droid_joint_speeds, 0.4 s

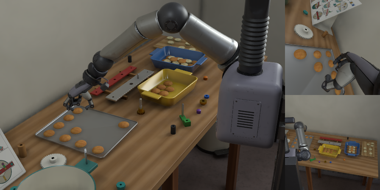R joints 134 -13 -5 85 64 -23 -69, 609 -61 80, -1 -1 -100, 91 41 -1, 24, tips 14 14 91, 13 65 91, 6 37 62, -8 34 55. Torso joints 747. Base. Camera 17 1021 822, 27 -83 -49, -95 -30 -3

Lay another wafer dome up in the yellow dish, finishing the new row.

[-0.20, 0.03, 0.10, -0.15, -0.12, 0.15, 0.09, 0.70, 0.000, 0.000, 0.000, 0.000, 0.000, 0.000, 0.000, 0.000, 0.000, 0.000, 0.000, 0.000, -0.003, 0.000, 0.000, 0.000]
